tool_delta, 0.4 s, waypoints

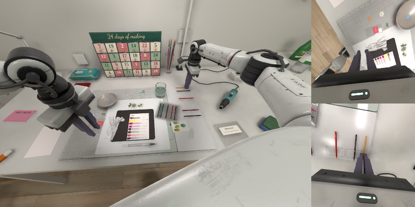R 215 465 566, 0 100 0, -6 0 100, 4. L -237 364 186, 0 100 0, 23 0 97, 20. Base. Head -22 49. Camera 482, 0 75 66, 100 0 0

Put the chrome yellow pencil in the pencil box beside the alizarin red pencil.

R505492478500499494496 L500500500 B500500500
